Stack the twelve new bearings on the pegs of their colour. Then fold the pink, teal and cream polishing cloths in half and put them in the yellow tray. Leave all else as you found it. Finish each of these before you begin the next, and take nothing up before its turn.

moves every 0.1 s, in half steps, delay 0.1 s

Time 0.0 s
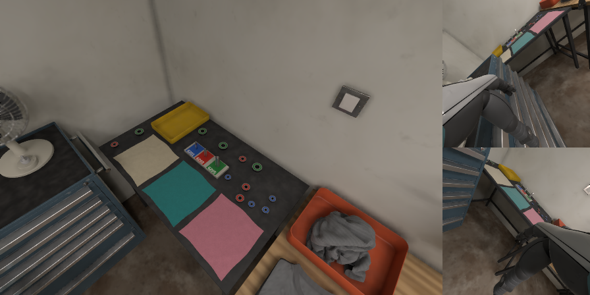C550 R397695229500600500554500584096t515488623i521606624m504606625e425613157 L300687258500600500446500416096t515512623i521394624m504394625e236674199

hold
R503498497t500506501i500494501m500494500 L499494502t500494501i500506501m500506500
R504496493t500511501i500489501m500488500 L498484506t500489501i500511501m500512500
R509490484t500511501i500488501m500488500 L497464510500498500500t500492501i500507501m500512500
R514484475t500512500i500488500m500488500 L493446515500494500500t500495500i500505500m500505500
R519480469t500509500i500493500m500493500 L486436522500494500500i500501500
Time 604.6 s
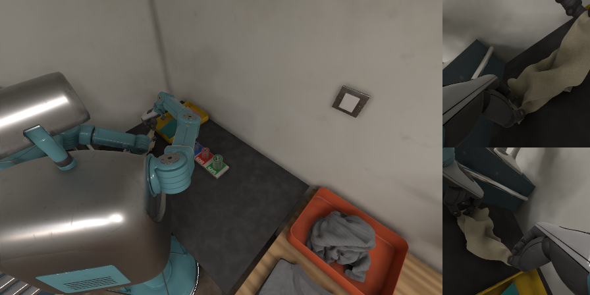C550 R401707458495600495400495506000t515539624i517553625m506544567e465649403 L385723414498600501595502467000t515463623i516444624m506455563e348645387

Lt500500501i499497501m500501502
Lt500501501m500501503
Li499497501m500501504
Lm500500504
Lt500501501m500500504
Lt500498500i500501500m500500503
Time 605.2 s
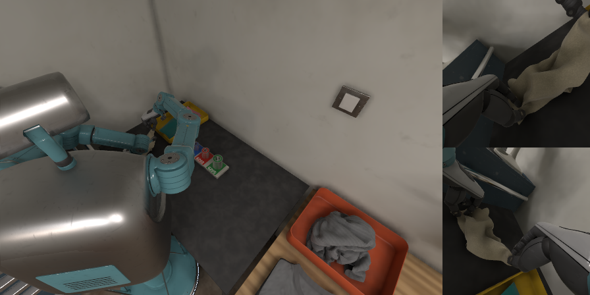C550 R401707458495600495400495506000t515539624i517553625m506544567e465649403 L385723414498600501595502468000t515464623i516442624m507456568e348645387

Lt501494499i501505499m500500501
L496506499t501491498i501507498m500500497
L494506500i501507498
L493504502t501491497m500500497
L493504502i501504499m500500497
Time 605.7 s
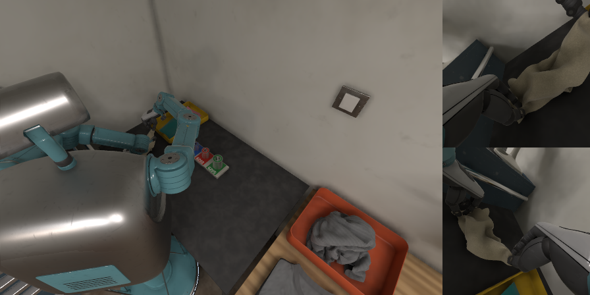C550 R401707458495600495400495506000t515539624i517553625m506544567e465649403 L385723414498600501595502467000t515462624i517447623m507456567e348645387

Lm500500497
L494506500
Lm500499498
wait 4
L496504502
hold
hold
L497500500
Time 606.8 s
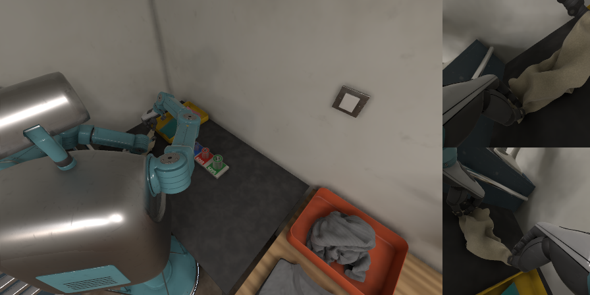C550 R401707458495600495400495506000t515539624i517553625m506544567e465649403 L385723414498600501595502467000t515462623i517447624m507455563e348645387

L497498500e494510498
L497494500e493512496
L500492500e493508496
L500488500e493506499
L500488500e493506499
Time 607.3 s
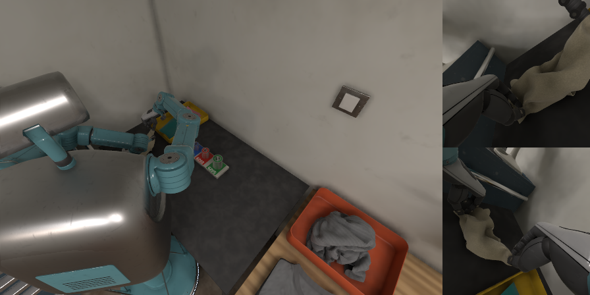C550 R401707458495600495400495506000t515539624i517553625m506544567e465648403 L384722414498600501595503468000t515462623i517447624m507455563e346646386

L500486500e493504499
L500486500e494504498
L500486500e494506498
L500490500e494506498
L500494500e497506500
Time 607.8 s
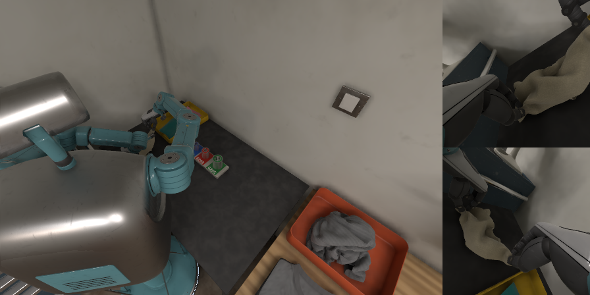C550 R401707458495600495400495506000t515539624i517553625m506544567e465648403 L384718414498600501595503468000t515462623i517447624m507455563e344648386

hold
hold
hold
R502498501500502500500 L501496498
R504494501 L503492500e498506496
R509488502500504500500 L506482500e497510495
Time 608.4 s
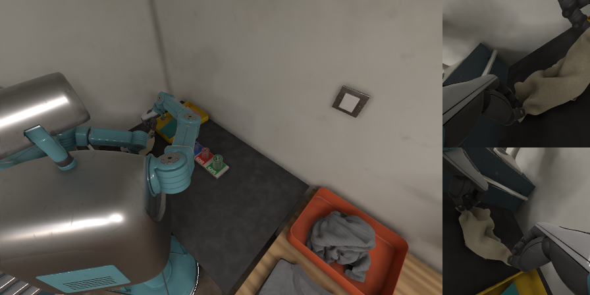C550 R401706458495600495400495507000t515539624i517553625m506544567e465649403 L384717414498600501595503468000t515462623i517447624m507455563e344648386

R513484503502504501500 L507474498500502497500
R517480504502506501500 L511466499
R519476506500506500500 L514462499501502498500
R520474504500508500500 L513460498501504498500
R520472504502508501500 L513460498
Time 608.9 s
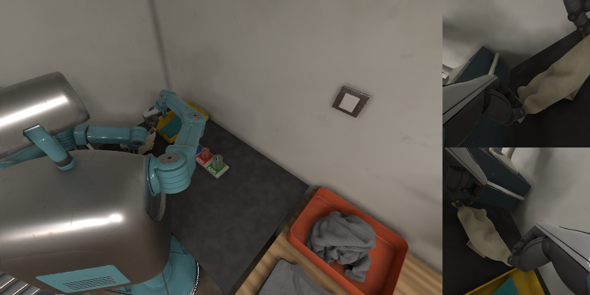C550 R404702459495600496401495511000t515539624i517553625m506544567e471647403 L387710414499600501594501467000t515462623i517447624m507455563e343647386

R520472504502506501500 L511460499498504499500e503472508
R520472504500506500500 L514460499500504497500e505464510
R519472503500508500500 L514462499501504498500e506464508
R519470503500508500500 L516460500501506498500e508466507
R520470501501508498500 L514460502501506498500e506468505
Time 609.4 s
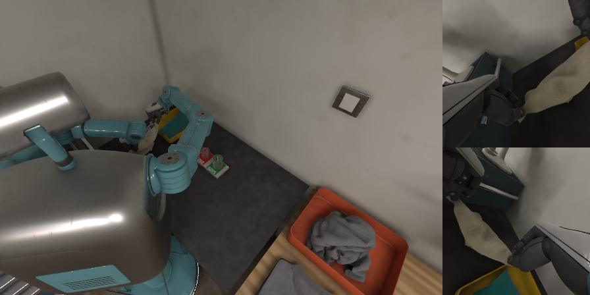C550 R409694460494600497402494518000t515539624i517553625m506544567e479644403 L390699413501600502593500463000t515462623i517447624m507455563e344640388

R520470501501508498500 L511460502501506498500e505468504
R518468500500508500500 L513460500501506498500e505468504
R520468501500508500500 L514462499498506499500e507468504
R520468501500508500500 L514462502501506498500e506468502
R520466501500510500500 L513460503501506498500e504464501
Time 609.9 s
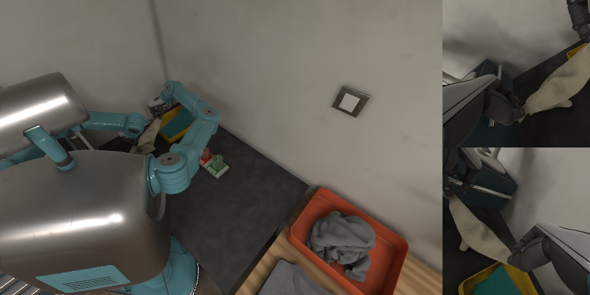C550 R415686460494600499403495525000t515539624i517553625m506544567e486640402 L394688413502600503591499458000t515461623i517447624m507455563e346631389

R517468502500508500500 L511464502501506498500e507468501
R516474500500506500500 L510470501501506498500
R511480502500504500500 L507478501
R506488500500504500500 L504486501500504500500
R503494500
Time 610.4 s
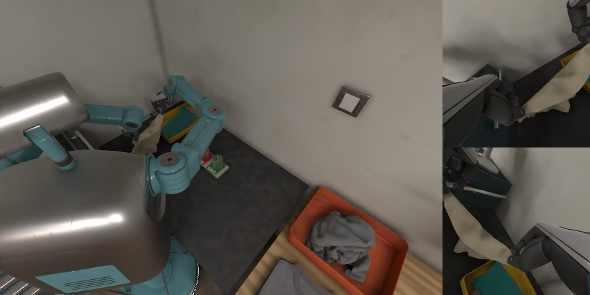C550 R419678460494600499405495531000t515539624i517553625m506544567e491636401 L397680414504600504588498453000t515461623i517447624m507455563e347624389

hold
hold
hold
hold
hold
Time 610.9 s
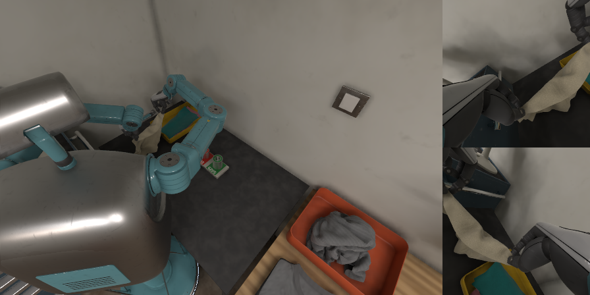C550 R420678460494600499406495532000t515539624i517553625m506544567e491636401 L397679414504600504588498452000t515461623i517447624m507455563e347624389

hold
hold
hold
hold
hold
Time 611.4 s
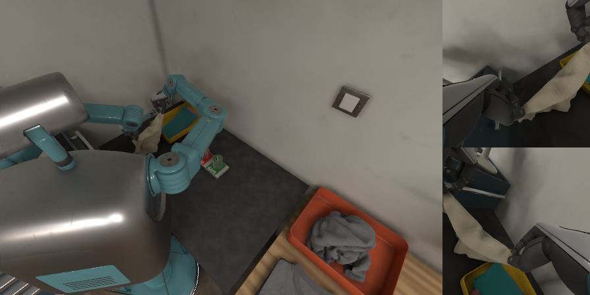C550 R420678460494600499406495532000t515539624i517553625m506544567e491636401 L397679414504600504588498452000t515461623i517447624m507455563e347624389

hold
hold
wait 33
L500498500
R500496500 L500496500
R503490500503502500500 L503490500501502498500
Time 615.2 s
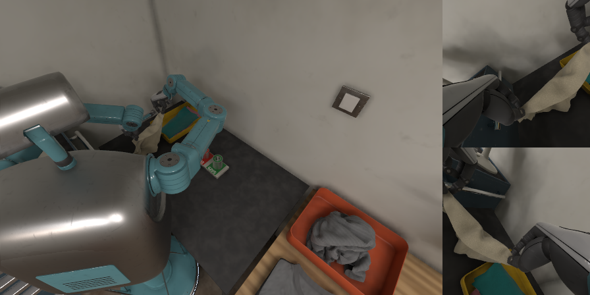C550 R420678460494600499406495532000t515539624i517553625m506544567e491636401 L397679414504600504588498452000t515461623i517447624m507455563e347624389

R507482501503504500500 L504480501503504497500
R513474500503506500500 L507472504504506498500
R516466503501506498500 L509466505504508498500e500462497
R517464504501508498500 L510462506504510498500e504450495
R519464506503510500500 L512462508504510498500t501492498e500456494
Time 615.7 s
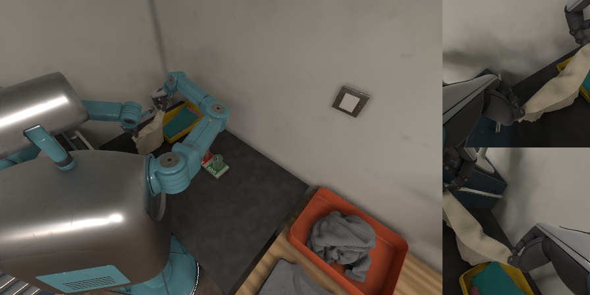C550 R422672461495600502407495536000t515539624i517553625m506544567e494633400 L399673415506600506585498448000t515461623i517447624m507455563e347619389

R519466506503508500500 L513464509505510497500
R520468507503508500500 L514464512505510497500
R522468508501508498500 L511466512505510497500i501506498
R522468511503508497500 L512466513505508497500t501492497e502472494
R522470514503510497500 L514468515505508497500e505460491
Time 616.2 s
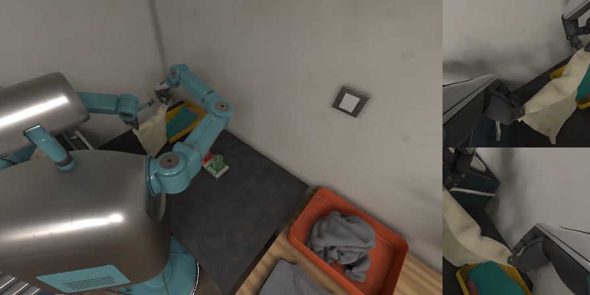C550 R427663463496600504410494543000t515539624i517553625m506544567e497629399 L402663417509599510580499440000t515461624i517446624m507455563e347611388

R525470517503510500500 L516468519505510497500e504468493
R527474518503508500500 L517470520505510497500i500506498e502480494
R524476518501508498500 L514474520505508497500e505488497
R520478514501508498500 L513478516505506497500e504486495
R513486509e504486498 L509486511504504498500e504492501
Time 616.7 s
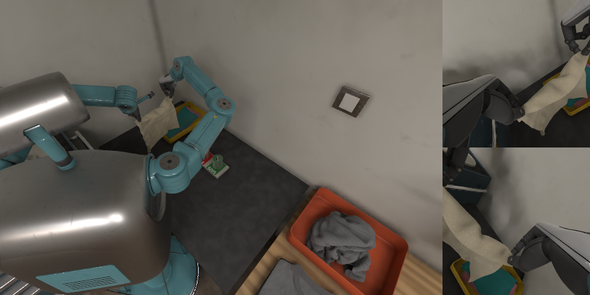C550 R434656467498600507414495550000t515539624i517553625m506544567e499625398 L406655422513598514575499434000t515461623i516446624m507455563e348604386

R510492506501502498500 L506492508
R505496504501502498500 L503496505501502498500
hold
hold
hold
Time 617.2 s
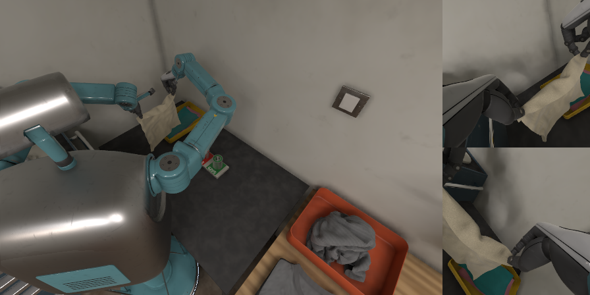C550 R436654468499600507415495553000t515539624i517553625m506544567e499623398 L408653424514598515574500432000t515461623i516446624m507455563e348603386

hold
hold
hold
hold
hold
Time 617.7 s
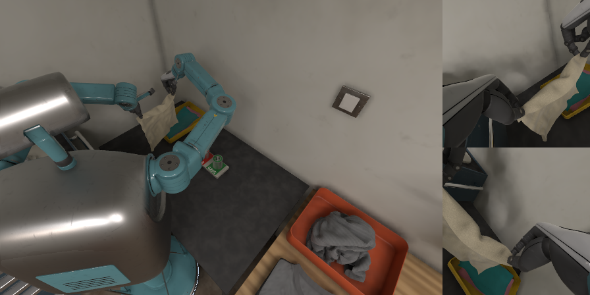C550 R436654468499600507415495553000t515539624i517553625m506544567e499623398 L408653424514598515574500432000t515461623i516446624m507455563e348603386

hold
hold
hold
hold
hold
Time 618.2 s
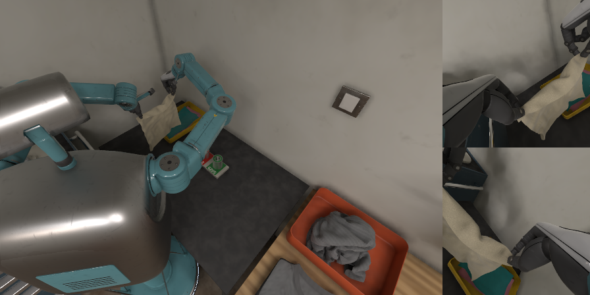C550 R436654468499600507415495553000t515539624i517553625m506544567e499623398 L408653424514598515574500432000t515461623i516446624m507455563e348603386

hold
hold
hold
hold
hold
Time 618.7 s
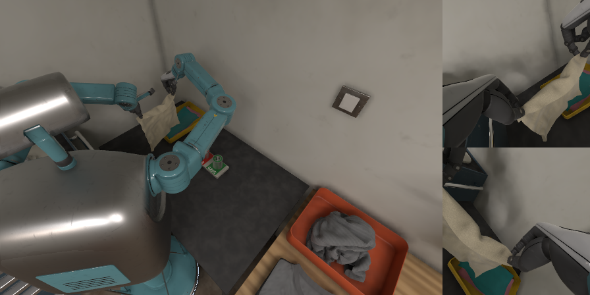C550 R436654468499600507415495553000t515539624i517553625m506544567e499623398 L408653424514598515574500432000t515461623i516446624m507455563e348603386

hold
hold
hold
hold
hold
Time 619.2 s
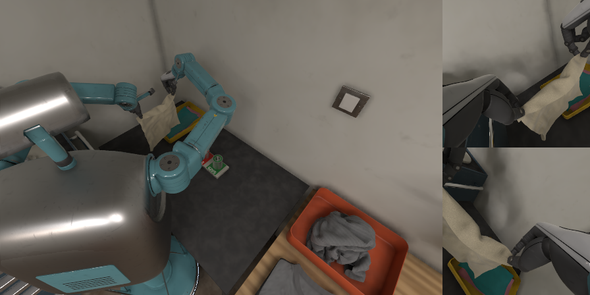C550 R436654468499600507415495553000t515539624i517553625m506544567e499623398 L408653424514598515574500432000t515461623i516446624m507455563e348603386

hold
R502500501 L502500501
R505500504500502500500 L502500504
R508500509 L504498511503504500500
R512500513503504500500 L504498517504506498500
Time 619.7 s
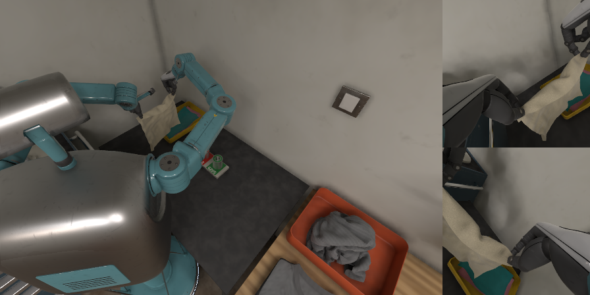C550 R437654469499600507415495553000t515539624i517553625m506544567e499623398 L408653425514598515574500432000t515461623i516446624m507455563e349603386

R517500517504506498500 L506498524504506498500
R521500521505508497500 L509498526504506498500
R523500525505508497500 L511498530505508497500
R525500527505508497500 L511498533507508495500
R523500528507508498500 L511498536507508495500
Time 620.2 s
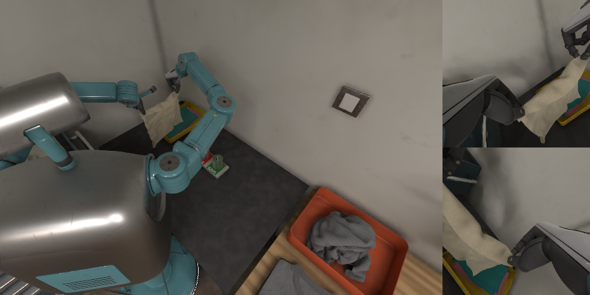C550 R442654474501599511418495557000t515539624i517553625m506544567e499623398 L410653431517597518569501428000t515461623i516446624m507455563e349604386

R523502528507510498500 L511500536505508497500
R525502527505510497500 L511500536505508497500
R525502527507508495500 L513500535507508495500
R523502528507508495500 L513500535507508495500e502520504
R523502528507508495500 L511500533505508497500e503524505
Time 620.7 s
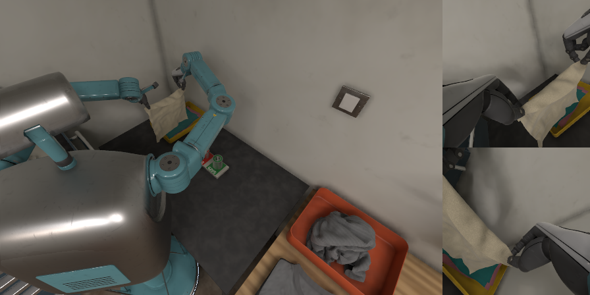C550 R448654481505599516423493563000t515539624i517553625m506544567e498623398 L414652441522595522564503423000t515461623i516446624m507455563e350606386

R523504528505508497500 L511502533505508497500e503516503
R523506528508508497500 L513504535507508495500
R523506528508508497500 L511504536507508495500
R522510527507508495500 L511506536504506495500
R522510527507506495500 L511506536504506495500
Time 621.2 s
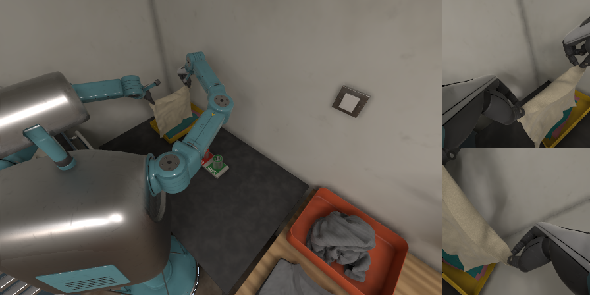C550 R455655489510597521428492569000t515539624i517553625m506544567e497623399 L417653450527593524558504419000t515461623i516446624m507455563e352611387

R522512527507506495500 L511506533504506495500
R522512527507508495500 L511506530505506497500
R519512524504506495500 L511506528505506497500
R514510520504504495500 L509506523503506497500
R511508515504504495500 L507506519503504497500
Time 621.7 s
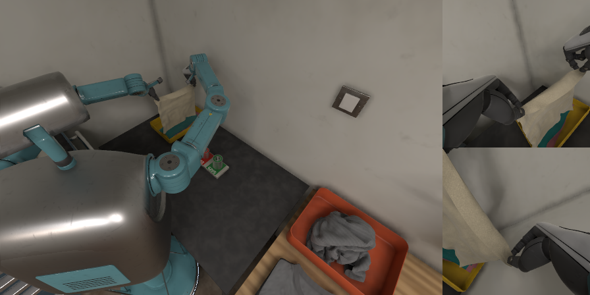C550 R461658496515596525432491572000t515539624i517553625m506544567e493624401 L420654459531591526554505416000t515461623i516446624m507455563e356614388

R508506509 L505504512
R505502507 L502502507501500498500
L502500504
hold
R500500500
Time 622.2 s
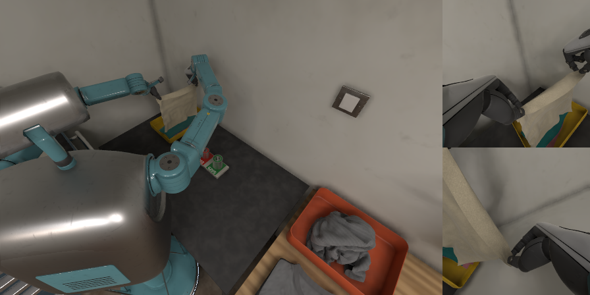C550 R463659498517595527433492573000t515539624i517553625m506544567e492624401 L422655462533591526552505415000t515461623i516446624m507455563e357616387

hold
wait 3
R500502500 L500502500
R502504501 L500506500
R503508503 L503514500
R503512503 L504518501
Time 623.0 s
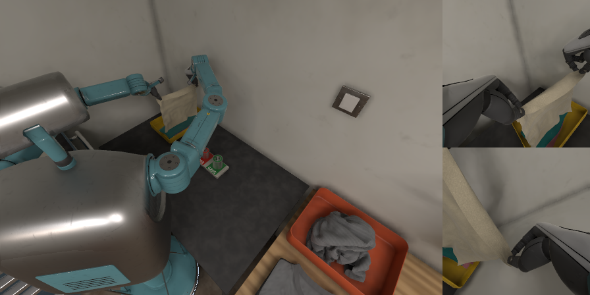C550 R463660499517595527433492573000t515539624i517553625m506544567e492624401 L422656462533591526552505415000t515461623i516446624m507455563e357616388

R503516503503502500500 L506522502
R503518503 L503524503
R502522501501500498500 L502524501
R502522501501500498500 L500522503e497524500
R499524502503500497500 L499520504
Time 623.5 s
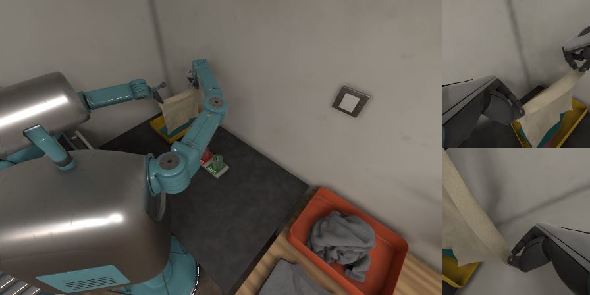C550 R464665499518594528433491574000t515539624i517553625m506544567e492627401 L423662462533591526552505415000t515461623i516446624m507455563e359619388

R500526500504502498500 L497520503
R497526500504502498500 L495518503
R499526502505502497500e507508495 L493516505
R496524502505502497500e505504497 L492516506
R496524502505504497500 L492518506
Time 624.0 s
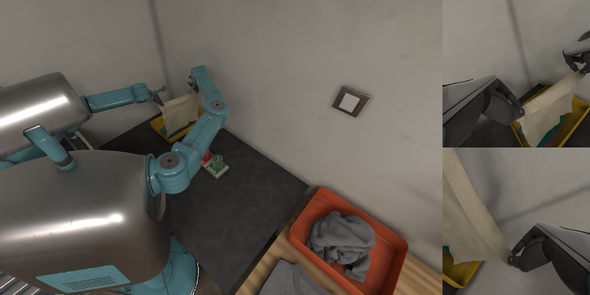C550 R463671500521593531434490574000t515539624i517553625m506544567e494630401 L422667464533591526552505415000t515461623i516446624m507455563e358624388

R493524502505502497500 L491518508
R492522503505502497500 L491516511
R490520505505502497500 L488516511501502498500
R488520508505504497500 L489518509
R487520510505504497500 L485518511
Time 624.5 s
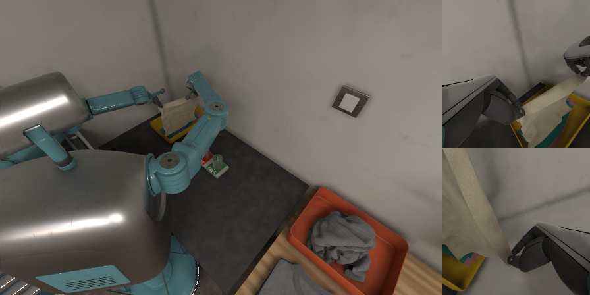C550 R462677501524590535436488576000t515539624i517553625m506544567e493632400 L419672466534590526552505415000t515461623i516446624m507455563e357626388

R485520511507504495500 L484516513501500498500
R484520513507504495500 L484516513501502498500
R482518511507504495500 L484516513501502498500
R482514511505502497500 L483514514501502498500e489518501
R485512511504502495500 L485512514503500497500e490520499
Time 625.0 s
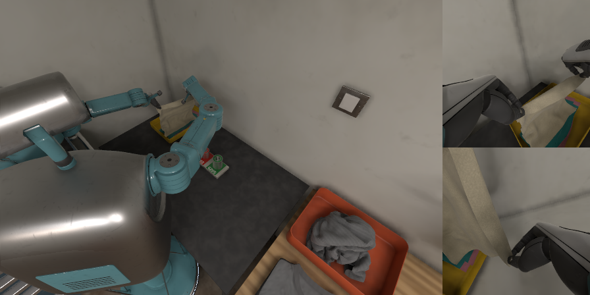C550 R457682504530587539438486577000t515539624i517553625m506544567e488635402 L415676470536590527550506414000t515461623i516446624m507455563e354631388

R488510508504502495500 L489510509e493514499
R492506506 L493504505
L499502502500502500500
L500500500
hold
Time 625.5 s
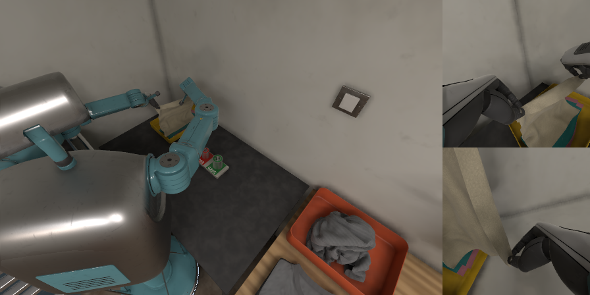C550 R455684506532586541438486578000t515539624i517553625m506544567e484636403 L413678471537589527550506414000t515461623i516446624m507455563e353632388

hold
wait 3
R499500502502502501500 L499502502
R495500503503502500500 L496502505498500499500
R488502508504502498500 L491506508
R482502511504504498500 L487508510500500497500
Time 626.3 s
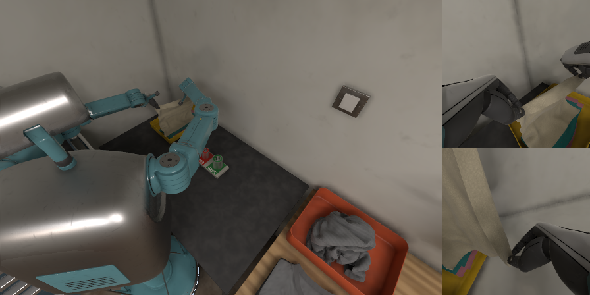C550 R455684506532585541439485578000t515539624i517553625m506544567e484636403 L413678472537589527550505414000t515461623i516446624m507455563e353633388

R480504514505506497500 L482510511
R480504514505506497500 L483510514500502497500
R481506513507506498500 L483512514500502497500
R482508511507506498500 L483514514
R484508510505506497500 L484514513501500498500
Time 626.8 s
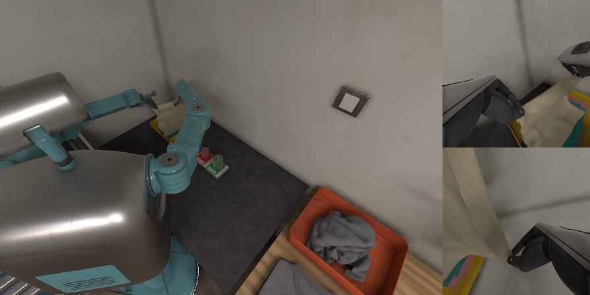C550 R450685510536582544443482580000t515539624i517553625m506544567e476637405 L409681475539588526549504413000t515461623i516446624m507455563e351634388

R485508508505504497500 L485516511503502497500
R488508505507504498500 L484516513501502496500
R489510504507506498500 L484516513
R490512502505506497500 L485518511501500498500
R492514501505506497500 L482520511503500497500
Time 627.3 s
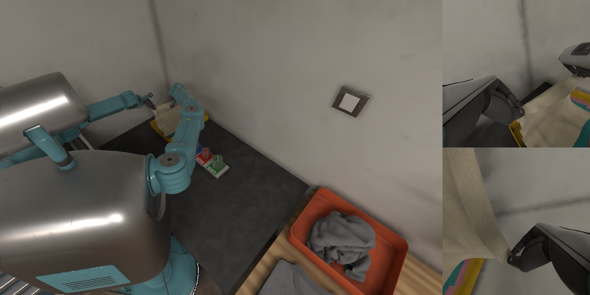C550 R447687512540579546446479582000t515539624i517553625m506544567e470640405 L405685478542587526549503413000t515461623i516446624m507455563e349637388

R492516501504504498500 L484522510503502497500
R493516502504504498500 L487522510
R494518500 L492520506501502498500
R496520499501502498500 L495518503
R500520497 L496518502
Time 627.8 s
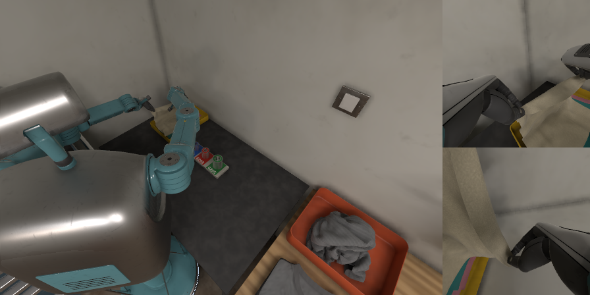C550 R445692512543577547449478583000t515539624i517553625m506544567e464643405 L401691481544586527547503412000t515461623i516446624m507455563e348641387

R501520496 L501518498
R505520494 L504516495
R507518492 L504514495
R505514494 L504510495
R503508497
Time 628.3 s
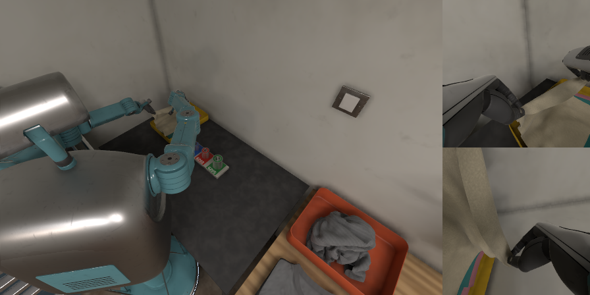C550 R446697511544577547449478583000t515539624i517553625m506544567e465645404 L402695480544586527547504412000t515461623i516446624m507455563e349643387

R503504500 L501502498
hold
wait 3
R500498500
R499494502 L500498497500502500500
R497488503 L502498494500506500500
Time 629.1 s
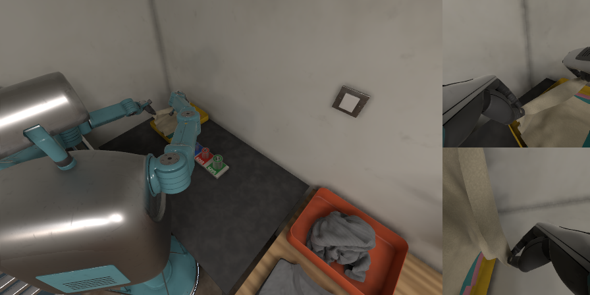C550 R446697510544577547449478583000t515539624i517553625m506544567e466646404 L402695480544586527547504412000t515461623i516446624m507455563e349644387

R495484503 L502498494500508500500
R495484503 L505498494500508500500
R495484503 L505496494500508500500
R495484503 L504496495500508500500
R493484505 L504496495498506499500
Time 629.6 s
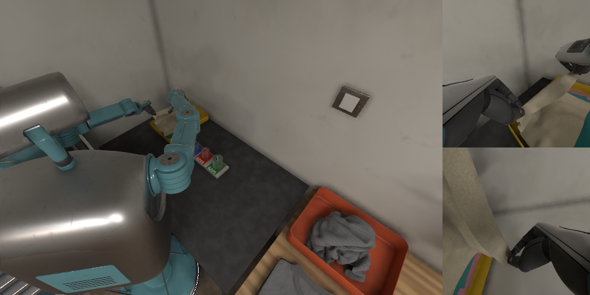C550 R445693511544577547449478583000t515539624i517553625m506544567e465644405 L403695478545586524541504409000t515461623i516446624m507455563e346643387

R495488503 L503498497498504499500
R496492502 L501500498500504500500
L501500498
hold
hold
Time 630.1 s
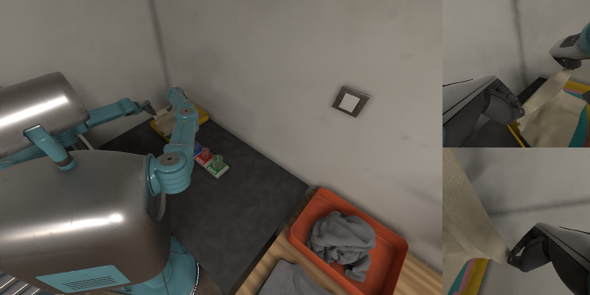C550 R444691512544577547449478583000t515539624i517553625m506544567e464643405 L404694477547586522538503408000t515461623i516446624m507455563e345643387

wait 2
R506500500502502501500 L504500501 B500500501
R515500497 L513500500500502500500 B500500505
R531500495500504500500e531492500 L526500501500504500500e523494501 B500500510
R541500493500506500500 L534500500500506500500e531494500 B500500514
R546500492500506500500 L538500501500506500500e538496499 B500500516
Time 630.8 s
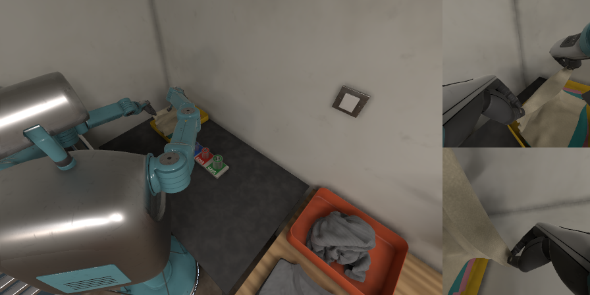C550 R444691512543577547450477583000t515539624i517553625m506544567e467642406 L404694477547586522538503408000t515461623i516446624m507455563e347643386

R548502491497506500500 L538500501500506500500 B500500516
R541500493499506502500 L536498502500506500500 B500500515
R531500495500506500500 L526500501500504500500 B500500511
R518500497 L516500500 B500500506
hold
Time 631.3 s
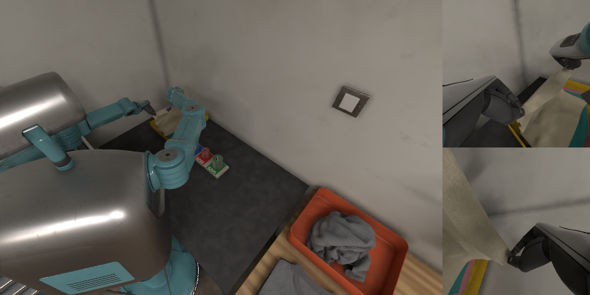C550 R443691512543577547450477583000t515539624i517553625m506544567e471642409 L403694477547586522538503408000t515461623i516446624m507455563e352643382

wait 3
R500500500 L500500500
hold
R499500502
R496500505
R491500508
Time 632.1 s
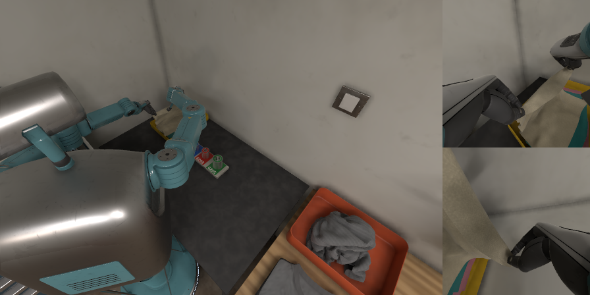C550 R444691512543577547450477583000t515539624i517553625m506544567e471642409 L404694477546586522539503408000t515461623i516446624m507455563e352643382

R485502511 L499500502
R483504514
R484504513 L499502502500502500500
R488504508
R492506506
